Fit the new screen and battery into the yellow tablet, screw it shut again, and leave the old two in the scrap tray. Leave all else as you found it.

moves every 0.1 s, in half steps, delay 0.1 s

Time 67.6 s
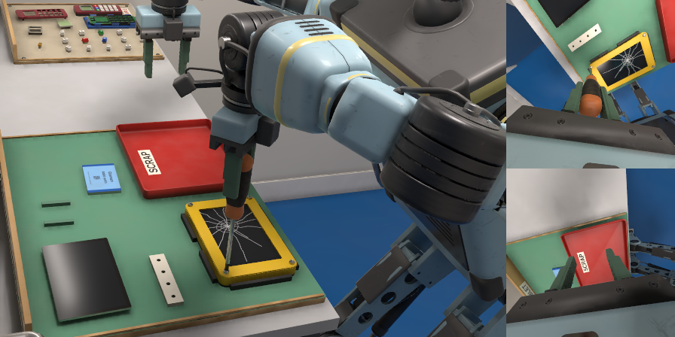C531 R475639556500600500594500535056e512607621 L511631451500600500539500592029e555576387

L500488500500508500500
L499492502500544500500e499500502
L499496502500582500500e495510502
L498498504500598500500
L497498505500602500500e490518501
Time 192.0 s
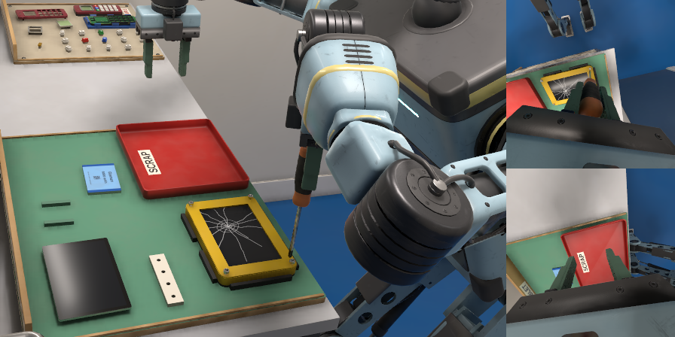C531 R475639556500600500594500535056e511607621 L538631461502600500478500402029e550595387

hold
hold
L500500500500500500500
hold
L500500500500504500500
L500500500498528499500e499492502
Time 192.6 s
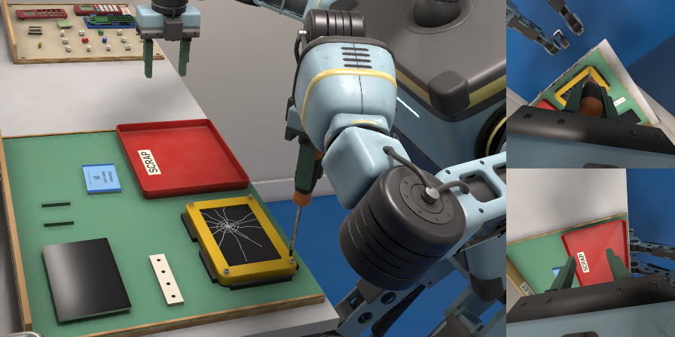C531 R475639556500600500594500535056e511607621 L538631461502600500449501414029e550597387

L501502498497548496500
L501508498497538496500
L500514500498506499500
L500510500499454502500
L502506501500408500500e512478491
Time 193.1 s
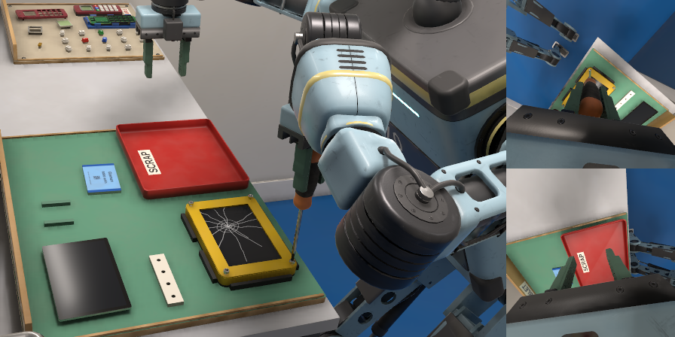C531 R475639556500600500594500535056e511607621 L538632461503600497430500428029e549597388

L502504501500386500500
L502504501497384501500
L499504502497384501500
L500504500498382499500e514474492
L498504499498382499500
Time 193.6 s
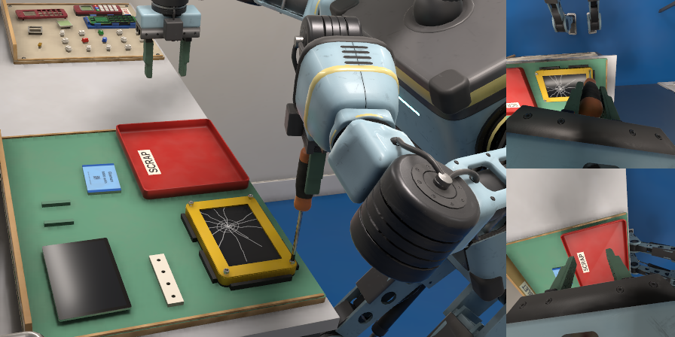C531 R475639556500600500594500535056e511607621 L538632461504600501508500400029e552592386

L500504500497382501500
L498504499496382500500e510472499
L498504499496382498500
L497504496496384498500e512468500
L499504497496384498500
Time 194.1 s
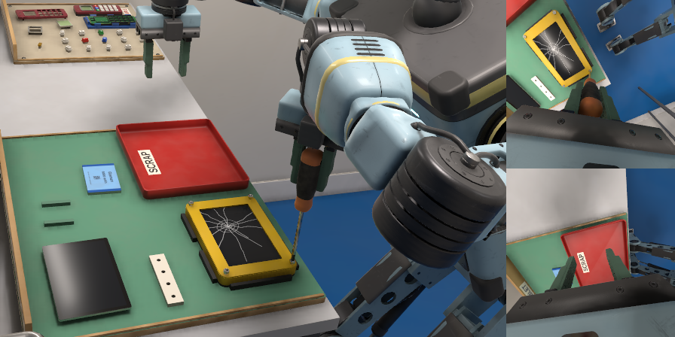C531 R475639557500600500594500535056e511607621 L538632462501600505596501472029e555585384

L499504497496384498500
L499504497496382498500e509464505
L500504496497384496500
L500504496497384496500
L500502496497384496500e507464513
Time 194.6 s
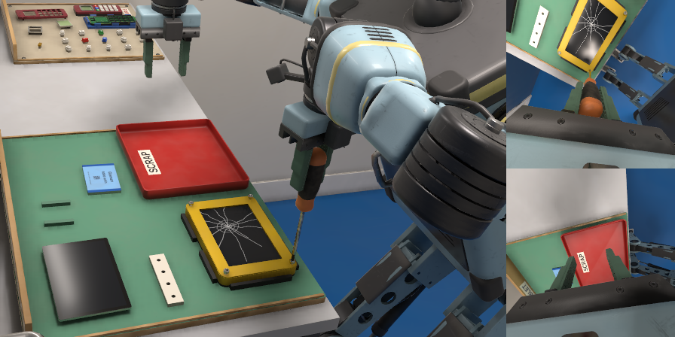C531 R475639556500600500594500535056e511607621 L537632462496600504577500563029e559576384

L500502496497382496500
L502502496497382496500
L502502496499384497500e508464515
L502502496499384497500
L502502496499384497500e508464518
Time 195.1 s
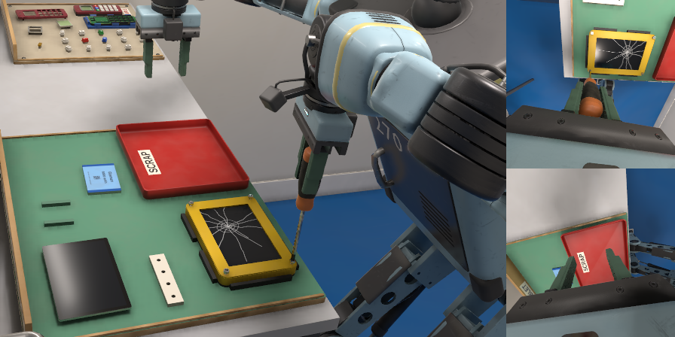C531 R475639556500600500594500535056e511607621 L536632461495600499470499595029e561567387

L504502497499386497500
L504502497499394497500
L503502499500434500500e508478511
L501502498500474500500
L500502500
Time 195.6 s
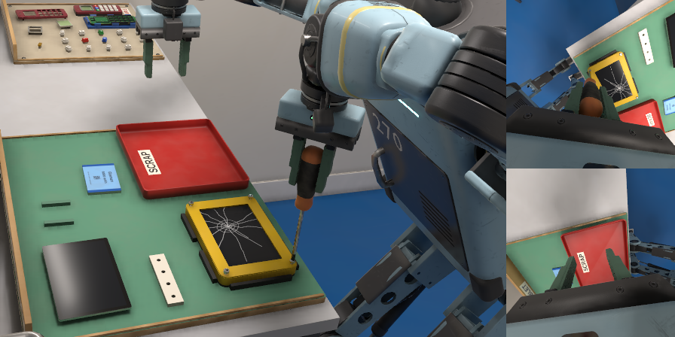C531 R475639556500600500594500535056e511607621 L537632460498600496405500532029e563559391

hold
hold
L500494500
L500488500500510500500
L500488500500552500500
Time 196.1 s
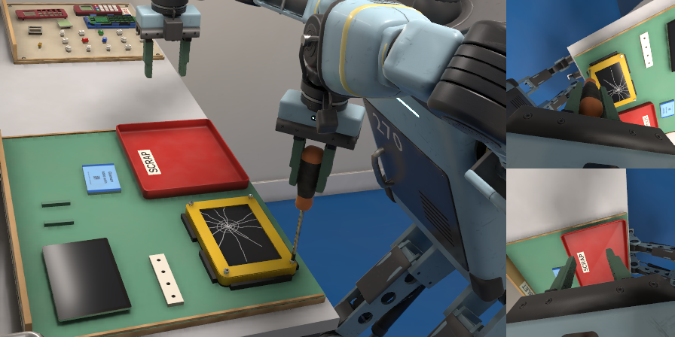C531 R475639556500600500594500535056e511607621 L537632460499600496405500530029e563559392

L497494501500596500500
L496500503502616501500e488534484
L498500504502620501500
L501500503500618500500
L501500503500620500500e489538487
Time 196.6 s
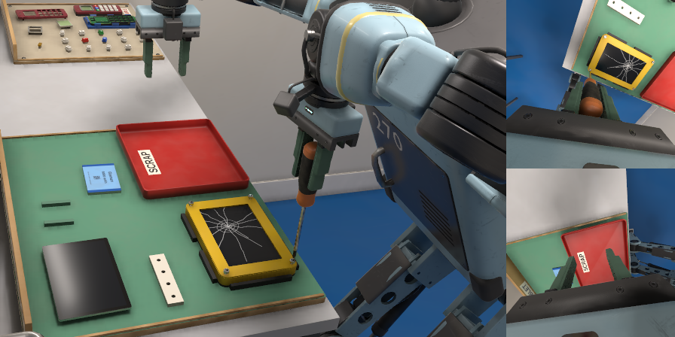C531 R475638556500600500594500535056e511607621 L537631461496600499456500590029e561565388

L501500503502620501500
L501500503502620501500e491534491
L501500503500620500500
L501500503500620500500
L504500502500620500500e489532496
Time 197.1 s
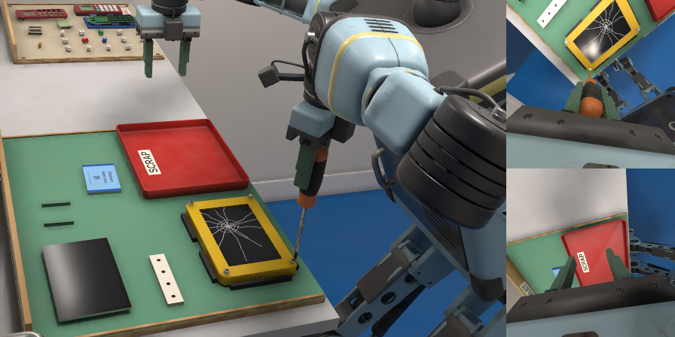C531 R475639556500600500594500535056e511607621 L537631461497600503553500585029e558576385

L504500502502620501500
L502500501502620501500e488530500
L503500499500618500500
L503500499500620500500e486526504
L503500499502620501500
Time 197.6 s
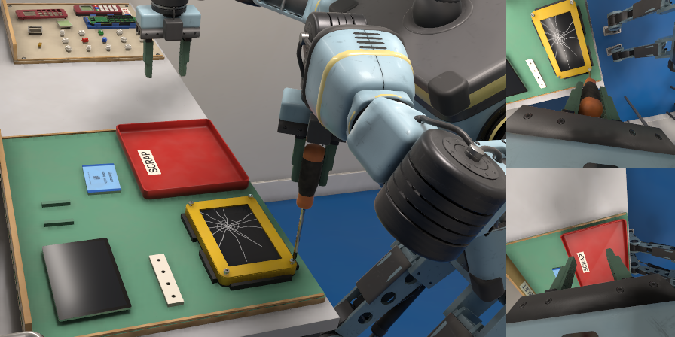C531 R475639556500600500594500535056e511607621 L538631462501600504599500489029e555585384

L501500498502620501500
L501500498502620501500e486526508
L501500498502620501500
L501500498500620500500
L499500497500620500500e486520513
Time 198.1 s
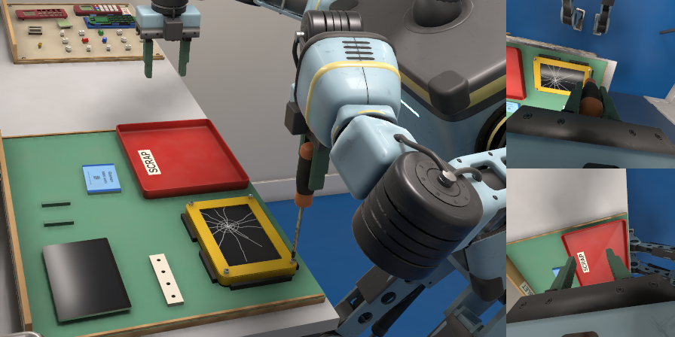C531 R475639556500600500594500535056e511607621 L538631461504600501522500402029e551592386

L499500497502612501500
L498500499502570501500
L500500500500526500500
hold
L500500500
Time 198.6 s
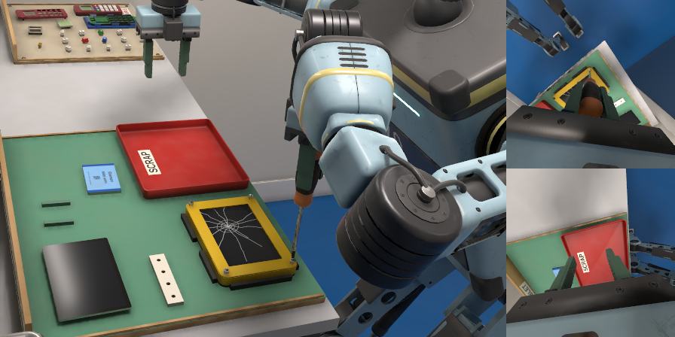C531 R475639556500600500594500535056e511607621 L538631461504600498449500414029e549597388

L500502500
L500508500e503498495
L500514500500492500500e507482495
L502510501500450500500e514472487
L502504501500406500500e516470488
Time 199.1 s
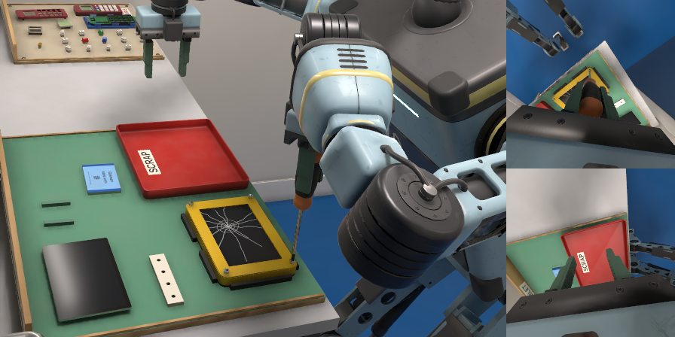C531 R475639556500600500594500535056e511607621 L538632461504600498451500413029e550595388

L502504501500384500500
L500504500498378499500e512476491
L499504502498378499500
L499504502496378498500e512472495
L500504500496380498500
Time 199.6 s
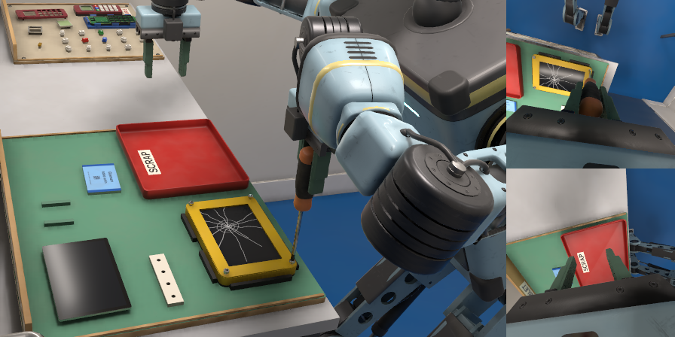C531 R475639556500600500594500535056e511607621 L538632461504600503547501412029e553588385

L500504500498380499500
L498504499498386499500
L498504499496392498500
L499504497496390498500
L499504497496384498500
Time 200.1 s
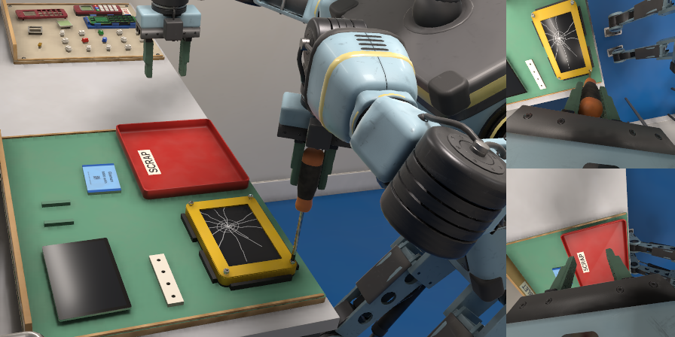C531 R475639556500600500594500535056e511607621 L537632462500600505600500499029e557582384

L499504497497378496500e508466507
L499504497497378496500
L500504496497378496500
L500504496497380496500e508464511
L502504496499380497500
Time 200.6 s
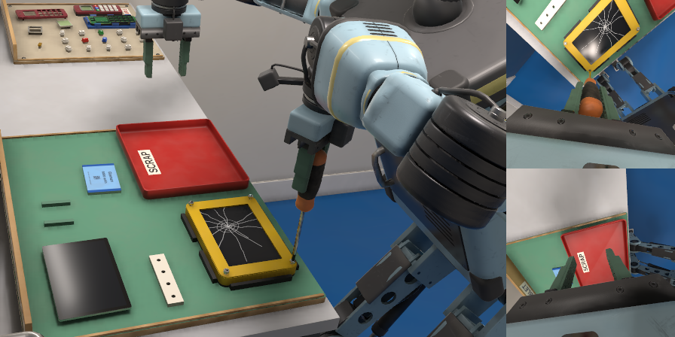C531 R475639556500600500594500535056e511607621 L537632462496600503555500584029e559574385

L502502496498380499500
L502502496499380497500e508462518
L502502496499380497500
L504502497499378497500
L504502497499382497500e510466519
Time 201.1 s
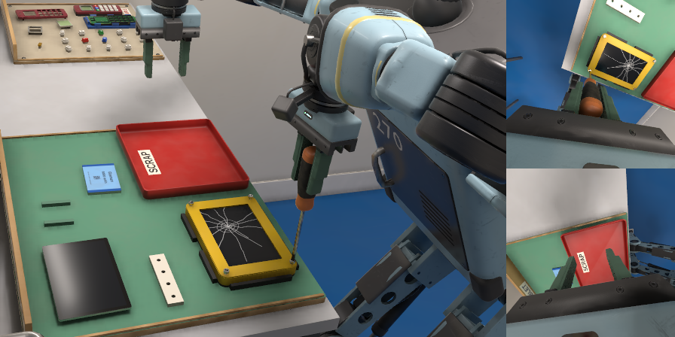C531 R475639556500600500594500535056e511607621 L537632460496600498439499579029e562564389

L503502499498416499500
L503502499500464500500
hold
hold
L500500500498492499500
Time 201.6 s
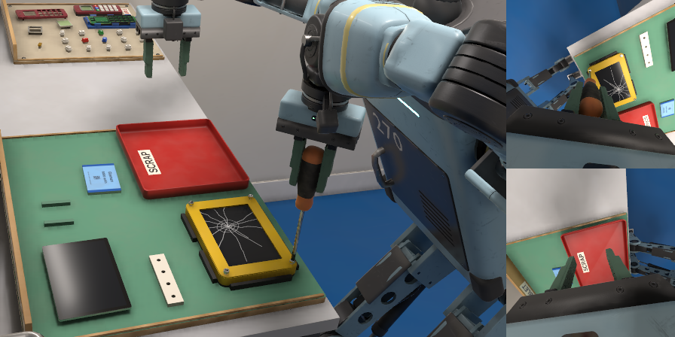C531 R475639556500600500594500535056e511607621 L537632460498600496405499530029e564558391

L500498500498482499500
L500494500500476500500
L500490500500474500500
L500484500500474500500
R502500496498500499500 L497482501500480500500
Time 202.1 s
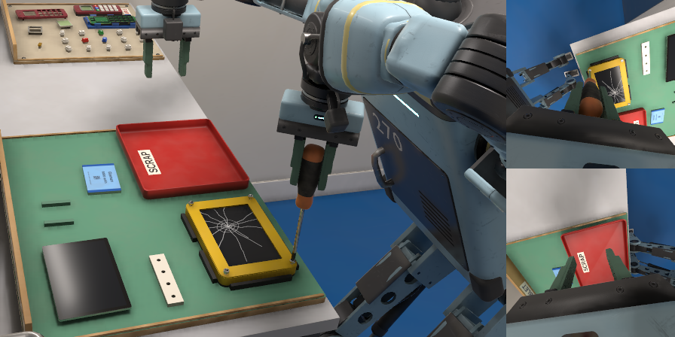C531 R475639556500600500594500535056e511607621 L537631460499600496401500514029e564557392

R508498477487500495500 L492482502500502500500
R516494454474500490500 L484484505500524500500
R525490425457500483500 L471486511500536500500
R534488400443500478500 L459488516500538500500e477506517
R538484384435500474500 L448486520500536500500
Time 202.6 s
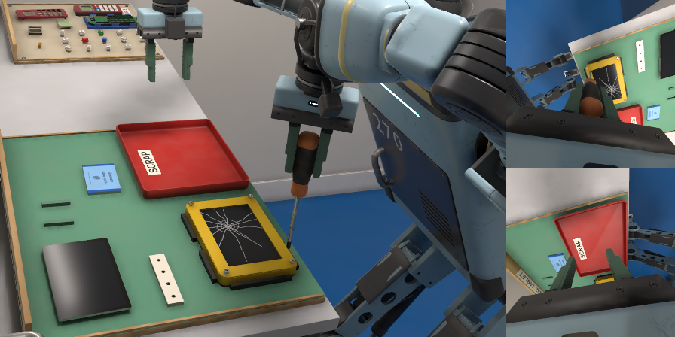C531 R478637547507598481594500535056e511608621 L534627461499600496402500521029e563557393

R540478381431500472500 L440486522500536500500
R542474382430500473500e503522499 L435486524502536501500
R542472382430500473500 L433488523502536501500
R541470383428500472500 L436490525500536500500
R539468387428500472500 L439494524499536502500
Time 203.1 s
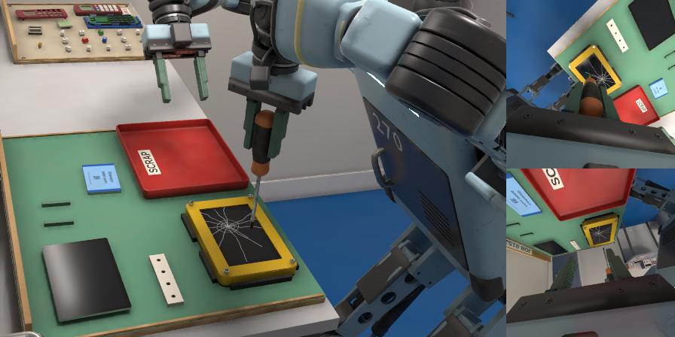C531 R487632519526570433593500536056e511614619 L519624467498600497413500549029e554560401

R535468394433502473500 L446498520501536503500
R533470402436502474500 L455500516500536500500
R525476425449502481500 L466500511500536500500
R518482451464502487500 L479500509499532502500e492506511
R510490474481500492500e500528479 L490500506502520501500e499502506
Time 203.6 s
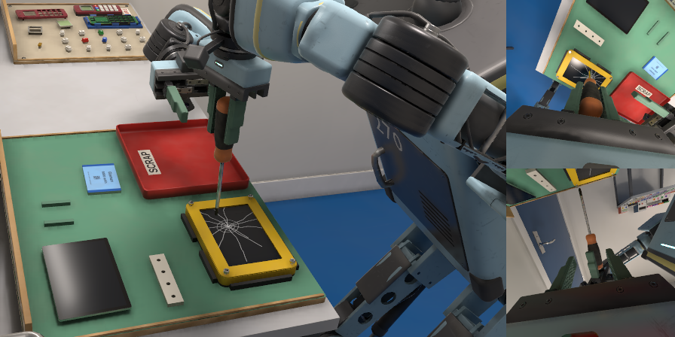C531 R497623489535509407594500535056e509634610 L504623473497600497437501578029e546566408

hold
L501498498500500500500
R500502500500500500500
R501502498 L500500500
R506516485
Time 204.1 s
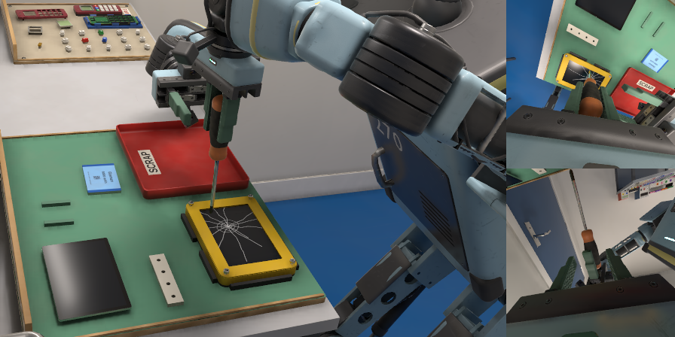C531 R498622486535500406594499535056e508637607 L503622473497600498445500583029e546566409

R513530468
R518532451
R521526441
R521514445
R516504458
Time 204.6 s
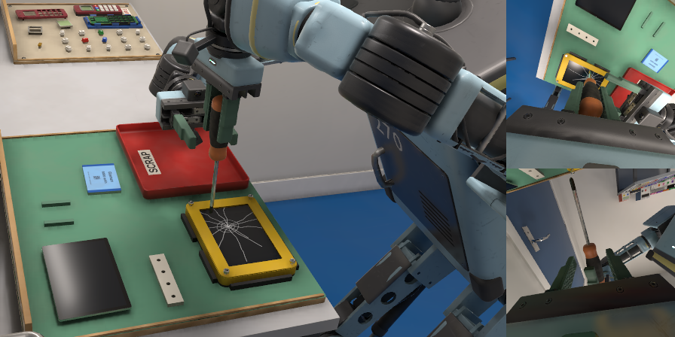C531 R501628477535500406594500535056e506642600 L503623474497600498444500583029e546566409

R508500477
hold
hold
hold
R502500501500500500460
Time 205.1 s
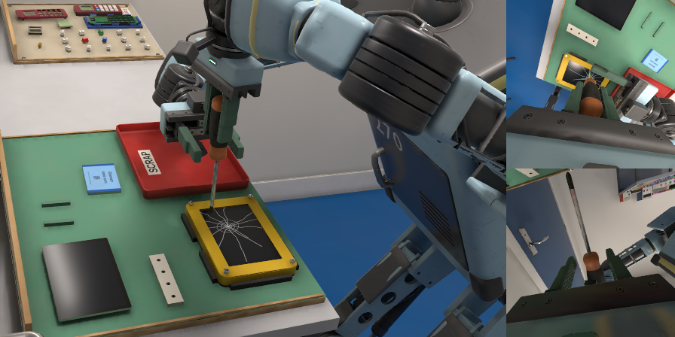C531 R503629470535500406594499535056e504643595 L503623474497600498444500583029e546566409

R502500501500500500460
R500500500500500500460
R500500500500500500468
hold
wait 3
L502500501500500500521
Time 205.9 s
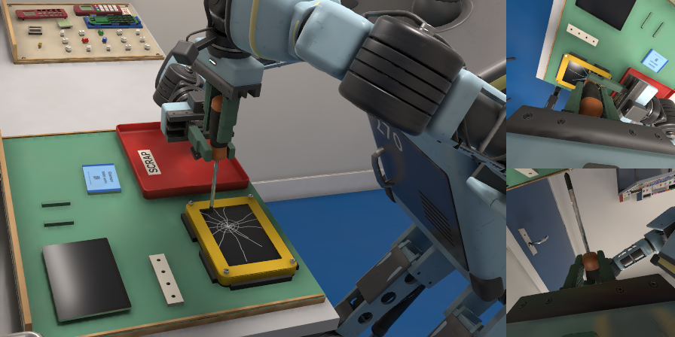C531 R503629470535500406594499535025e504643595 L503623473496600498444500583029e546566409

hold
hold
hold
hold
hold
L500500500501508498500
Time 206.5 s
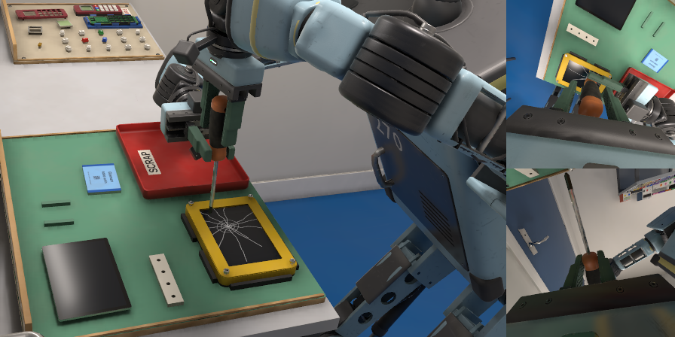C531 R503629470535500406594499535025e504643595 L503623474496600498444500583050e546566409

L500498500502520496500
L502498501502526496500
L502496501503530495500
L503498499502524496500
hold
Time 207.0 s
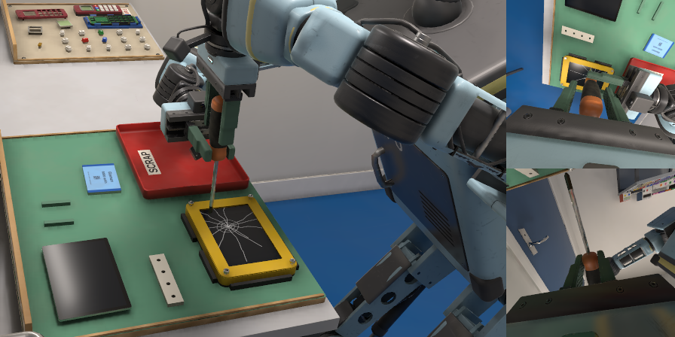C531 R503629470535500406594499535025e504643595 L503622474500600500462500593050e545568408

hold
hold
L498498504500504500500
L498498504500508500500
hold
hold
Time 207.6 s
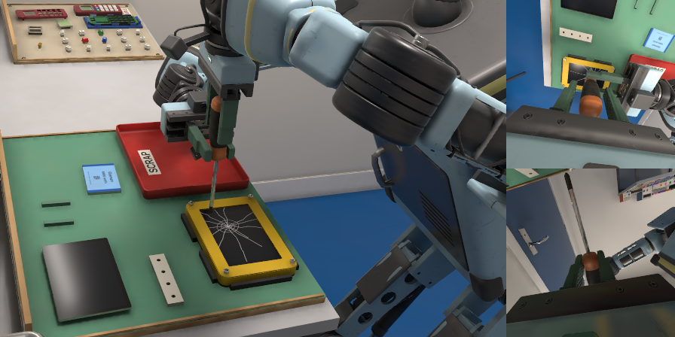C531 R503629470535500406594499535025e504643595 L503622474500600500467500594050e545569408

L500502500500500500460
L500502500500500500460
L500500500500500500460
hold
hold
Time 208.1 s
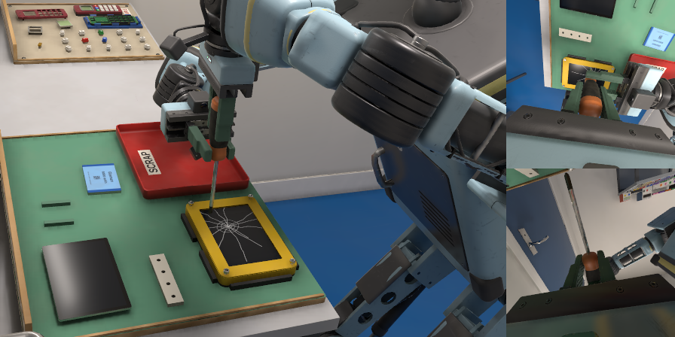C531 R503629470535500406594499535025e504643595 L503622474500600500468500595029e545569408

hold
R500500500500500500510
R500500500500500500509
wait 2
R494500511
R488500530
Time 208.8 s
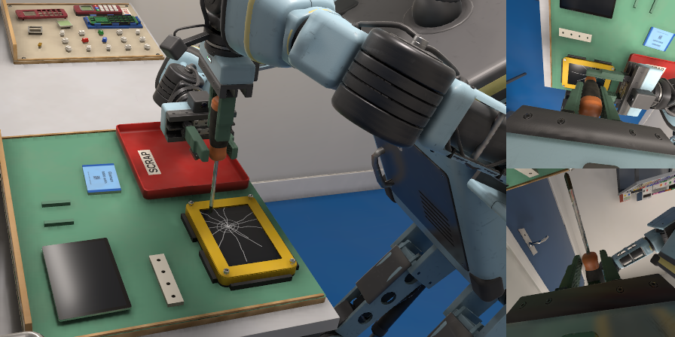C531 R503629470535500406594499535034e504643595 L503622474500600500468500595029e545569408

R481500551
R475500571
R476504573507500504500
R485510565524500511500
R496516550543498517500 L506498494500506500500
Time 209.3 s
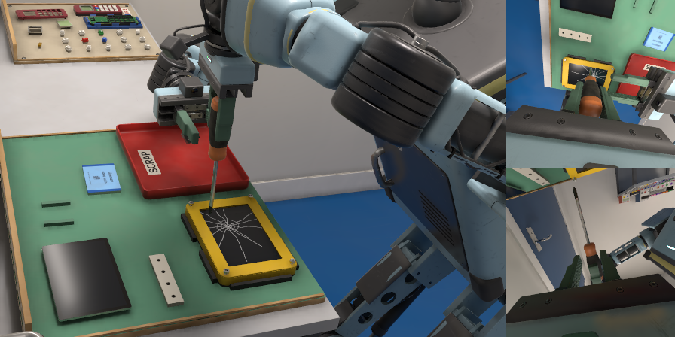C531 R498629485535502406594500535034e510640606 L503622474500600500468500595029e545569408

R500522546560498524500 L513494484500516500500
R500524546570500527500 L524490468500522500500
R499524547572500528500e472420496 L539490449500526500500e533496447
R500522550572500528500 L553488431501526498500e549496431
R499520552572502530500 L563488418501524498500
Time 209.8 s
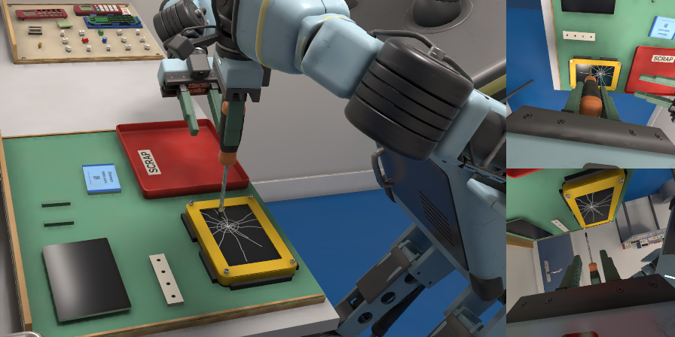C531 R498635498530556423593500536034e505618612 L508620467499600500482500598029e549569401

R501518548572502530500 L569490410500524500500
R501514544572500528500 L574494406500526500500
R504512539570498527500 L574496406499526497500e587520420
R508512532568498526500 L571500407499524497500e591522429
R521516511553498520500 L564500416500524500500
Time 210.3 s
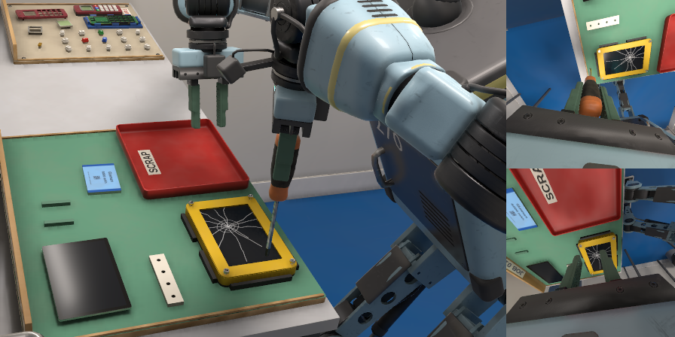C531 R499639509511595470594500534034e494606599 L525618446499600500504500600029e569572378

R542526482526498510500 L558500427500524500500
R556536455 L546500441498526499500
R559538439e481512419 L531500460498526499500
R558538431e484512409 L516498479500520500500
R559536430e488516409 L505498491
